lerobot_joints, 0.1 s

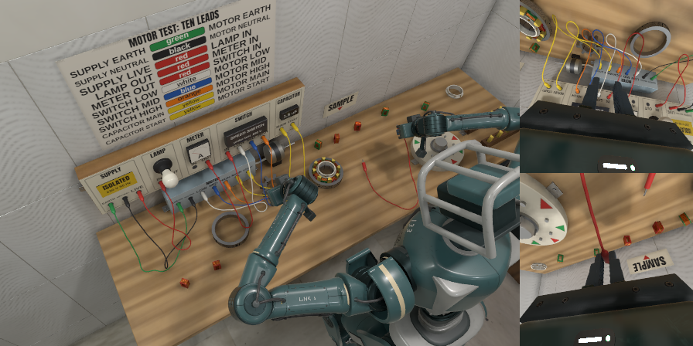R joints 114 62 -110 127 64 -78 83, 472 -271 163, 56 -15 -81, 26 97 -1, 11. L joints 131 71 -109 131 82 -79 59, 434 272 247, 58 0 -82, 1 100 1, 26. Torso joints 365. Base. Camera -107 622 1288, 49 -27 -83, -49 -87 -1
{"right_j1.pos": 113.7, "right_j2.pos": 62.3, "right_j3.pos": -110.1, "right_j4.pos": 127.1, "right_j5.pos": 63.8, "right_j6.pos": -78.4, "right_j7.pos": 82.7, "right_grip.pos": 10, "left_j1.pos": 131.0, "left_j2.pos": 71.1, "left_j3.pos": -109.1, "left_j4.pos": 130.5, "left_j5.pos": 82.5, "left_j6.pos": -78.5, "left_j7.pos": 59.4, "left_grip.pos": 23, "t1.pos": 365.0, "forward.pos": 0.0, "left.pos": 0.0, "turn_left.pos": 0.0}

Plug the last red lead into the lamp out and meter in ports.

{"right_j1.pos": 111.9, "right_j2.pos": 64.9, "right_j3.pos": -111.6, "right_j4.pos": 124.2, "right_j5.pos": 62.1, "right_j6.pos": -75.1, "right_j7.pos": 78.5, "right_grip.pos": 0, "left_j1.pos": 131.1, "left_j2.pos": 71.1, "left_j3.pos": -109.0, "left_j4.pos": 130.5, "left_j5.pos": 82.5, "left_j6.pos": -78.6, "left_j7.pos": 59.4, "left_grip.pos": 23, "t1.pos": 364.7, "forward.pos": 0.0, "left.pos": 0.2, "turn_left.pos": 0.0}
